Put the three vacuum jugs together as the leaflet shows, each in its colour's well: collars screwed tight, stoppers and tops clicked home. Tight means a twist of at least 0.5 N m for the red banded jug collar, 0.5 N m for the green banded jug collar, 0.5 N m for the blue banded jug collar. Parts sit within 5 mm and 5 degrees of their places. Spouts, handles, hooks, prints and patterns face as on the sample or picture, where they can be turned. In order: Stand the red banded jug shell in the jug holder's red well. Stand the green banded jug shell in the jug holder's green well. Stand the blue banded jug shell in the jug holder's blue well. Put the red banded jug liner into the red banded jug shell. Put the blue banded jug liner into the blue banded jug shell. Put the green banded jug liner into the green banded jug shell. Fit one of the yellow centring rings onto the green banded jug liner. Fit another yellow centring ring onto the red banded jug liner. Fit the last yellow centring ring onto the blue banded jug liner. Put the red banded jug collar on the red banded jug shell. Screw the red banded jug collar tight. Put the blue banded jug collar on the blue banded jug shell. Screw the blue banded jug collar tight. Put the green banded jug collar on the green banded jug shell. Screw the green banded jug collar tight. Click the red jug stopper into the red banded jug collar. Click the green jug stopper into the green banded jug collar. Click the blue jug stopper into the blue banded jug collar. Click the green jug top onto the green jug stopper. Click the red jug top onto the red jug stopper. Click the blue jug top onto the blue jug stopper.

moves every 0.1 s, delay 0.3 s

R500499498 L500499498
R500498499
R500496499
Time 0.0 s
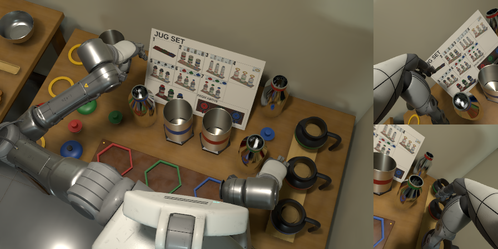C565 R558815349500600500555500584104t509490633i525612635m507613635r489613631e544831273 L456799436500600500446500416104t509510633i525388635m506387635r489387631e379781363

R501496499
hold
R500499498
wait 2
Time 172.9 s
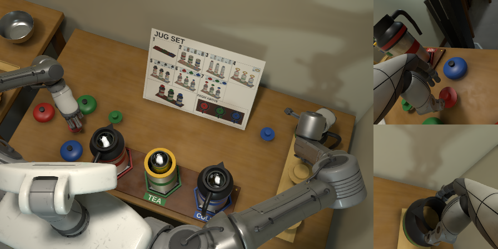C565 R612849408501600500576500566074t511507634i526597635m506598635r490543566e587739324 L393864422500600500442500582038t514476634i526422635m507422636r489456571e329771391

R493455497500493500500t503542492e505468488
R488452496500488500500t503542492r500501498e504462486
R480454494500479501500t503542492e504464483
R473459492500471501500t503542492r499502499e502464483 L500499499
R468466490499464500500t503542492e500467484
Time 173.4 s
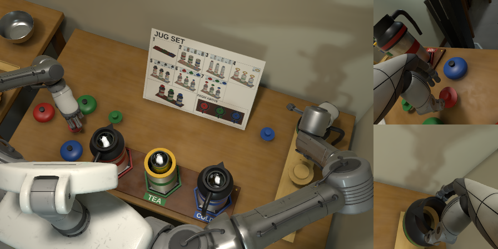C565 R610833407501600500570499572074t511507634i526597635m506598635r489544562e590726316 L393864422500600500442500582038t514476634i526422635m507422636r489456571e329771391

R464473488499459501500t503542492e498472490
R460480487500456501500t503542492e496475496
R458485487500454501500t503542492e493477505
R458488486499453501500t503542492e489477514
R458486488499453501500t503542492e489483518
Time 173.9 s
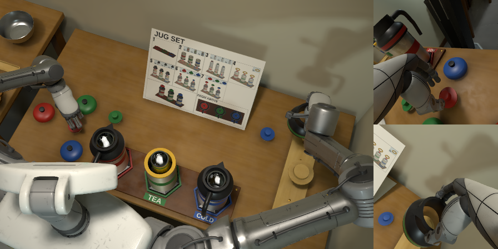C565 R594815403501600500517500599074t511507634i526597635m507598635r489546560e591710307 L393864422500600500442500582038t514476634i526422635m507422636r489456571e329771391

R458486489499455501500t503542492e492492516
R460488487499456501500t503542492e496503514
R460488486499455501500t503542492e499511513
R459487486499454501500t503542492e499515516
R459488486498453501500t503542492e498519519
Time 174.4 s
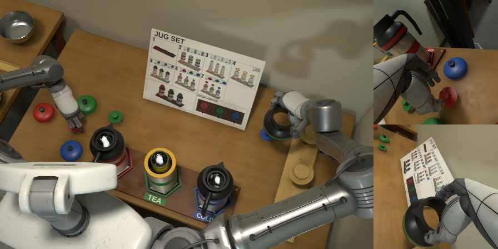C565 R572809397501600501439500579074t511507634i526597635m507598635r489546560e588703312 L393864422500600500442500582038t514476634i526422635m507422636r489456571e329771391

R458488486498452501500t503542492e495518524
R458488487498453500500t503542492
R457486487499453500500t502542492
R457486487499453501500t502542492
R457487487499453501500t502542492
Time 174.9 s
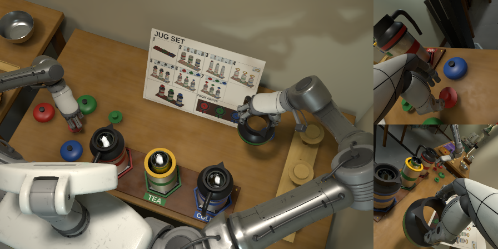C565 R551802391501600501400501507074t511507634i526597635m507598635r489546560e586709321 L393864422500600500442500582038t514476634i526422635m507422636r489456571e329771391

R459488487498454500500t502542492
R460488488499456500500t502542492e467490540
R460489487499455500500t502542492
R458489486499453500500t502542492
R458491486499453500500t502542492
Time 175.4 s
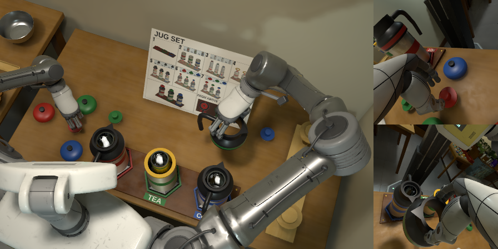C565 R529796385500600501428500431074t511507634i526597635m507598635r489546560e573704339 L393864422500600500442500582038t514476634i526422635m507422636r489456571e329771391

R458494487499453500500t502542492
R458499487499453500500t502542492e451492534
R458503487500454500500t502542492
R460510486500455500500t502542492
R462516487500457500500t502542492
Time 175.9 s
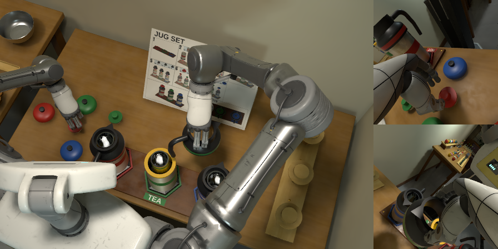C565 R507792379499600500504500400074t511507634i526597635m507598635r489546560e552699356 L393864422500600500442500582038t514476634i526422635m507422636r489456571e329771391

R466522488500461500500t502542492
R470525489500466500500t502542492
R475526490500471500500t502542492
R479523493500476500500t502542492e464512512
R485517494500483501500t502542492
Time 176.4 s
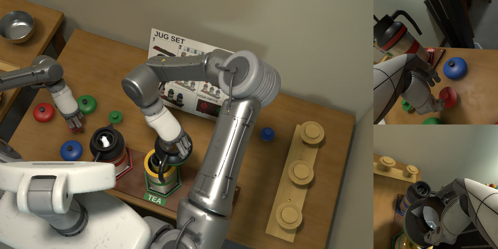C565 R487801373500600499573499432074t511507634i526597635m507598635r489546560e527702369 L393864422500600500442500582038t514476634i526422635m507422636r489456571e329771391

R491510495500490501500t502542492
R497504497500495500500t502542492
Rt502542492
Rt502542492
Rt502542492
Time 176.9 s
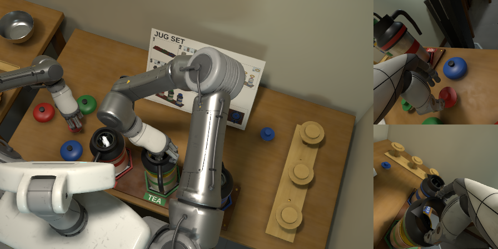C565 R478810371500600499592499460074t511507634i526597635m507598635r489546560e515706373 L393864422500600500442500582038t514476634i526422635m507422636r489456571e329771391

Rt502542492
R500499498t502542492
Rt502542492
R501499498t502542492
Rt502542492
R501499498t502542492
Rt502542492
Rt502542492
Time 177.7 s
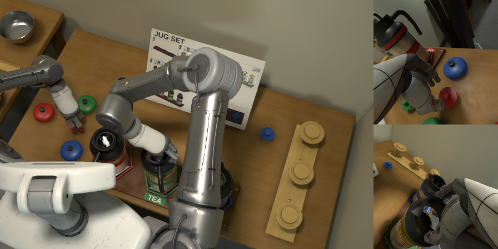C565 R478810371501600499592499461074t511507634i526597635m507598635r489546560e515706373 L393864422500600500442500582038t514476634i526422635m507422636r489456571e329771391

R500500499t502542492
R500504499501501501500t502542492
R500510499t502542492
R500517499t502542492
R500521499501500500500t502542492
R500520499t502541492
R500516499t502541492i497477498
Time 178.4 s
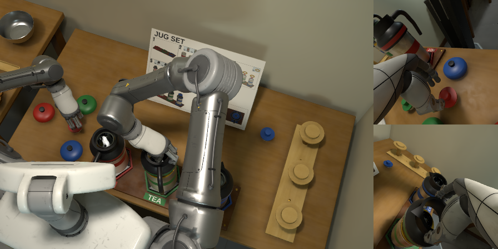C565 R478815371500600500592500460074t511507634i526597635m507598635r489546560e515709374 L393864422500600500442500582038t514476634i526422635m507422636r489456571e329771391

R501512498t502542492
R501508498t502542492
R501506498t502542493i498478499
R500503499t502542493
R500501499t502542493
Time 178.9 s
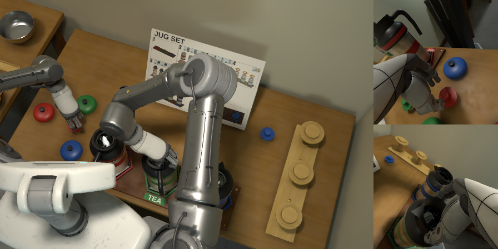C565 R478823371500600501592500460074t511506634i526596635m506597635r489546560e513716375 L393864422500600500442500582038t514476634i526422635m507422636r489456571e329771391

Rt502542493
Rt502542493
Rt502542493
R500500498500503501500t502542493
R500500498500509501500t502542493
R501500499500518500500t502542493
R501500499500529500500t502542493
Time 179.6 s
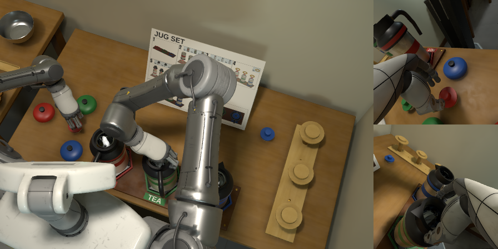C565 R478824371500600501591500459074t511506634i526596635m507597635r489546560e513717376 L393864422500600500442500582038t514476634i526422635m507422636r489456571e329771391

R501500499500536501500t502542492m500478496
R502500499500538501500t502542492e525511496
R502500499500537501500t502542493
R501500499501538500500t502542493
R502500499501533500500t502542493
